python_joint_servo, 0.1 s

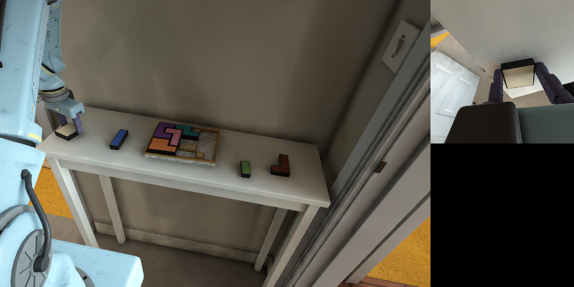R joints -15 52 23 97 -42 43 60, 532 269 871, 1 -1 -100, -29 -96 0, 50. Torso joints 568. Camera -17 -231 1351, 77 7 -64, 16 -98 9
arm.servo_j([-0.260, 0.906, 0.393, 1.697, -0.734, 0.752, 1.049])
arm.gripper.move(0.050)
torso.move(0.568)

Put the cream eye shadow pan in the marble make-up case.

arm.servo_j([-0.258, 0.898, 0.396, 1.699, -0.731, 0.759, 1.044])
arm.gripper.move(0.047)
